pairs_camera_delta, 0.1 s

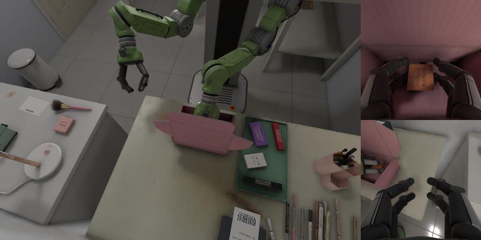R -173 -122 683, 12 96 24, -99 11 3, 26, tips 18 -21 147, 18 21 146, -18 21 146, -18 -21 146. L 84 75 698, -14 94 31, -96 -21 19, 49, tips 18 32 146, 18 -32 146, -18 -33 147, -18 34 147. Base. Camera 691, -8 -45 -89

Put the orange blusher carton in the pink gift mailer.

R: position x=+0 y=+0 z=+0 rotation rx=+0.1 ry=+0.0 rz=+0.0 grip=+1 thumb thumb_x=+0 thumb_y=+0 thumb_z=-1 index index_x=+0 index_y=+0 index_z=+0 middle middle_x=+0 middle_y=+0 middle_z=+0 ring ring_x=+0 ring_y=+0 ring_z=+0 | L: position x=+0 y=+1 z=+2 rotation rx=+0.1 ry=+0.0 rz=+0.0 grip=+1 thumb thumb_x=+0 thumb_y=+0 thumb_z=+0 index index_x=+0 index_y=+0 index_z=+0 middle middle_x=+0 middle_y=+13 middle_z=-2 ring ring_x=+0 ring_y=-14 ring_z=-2 | base forward=+0 left=+0 turn_left=+0.0
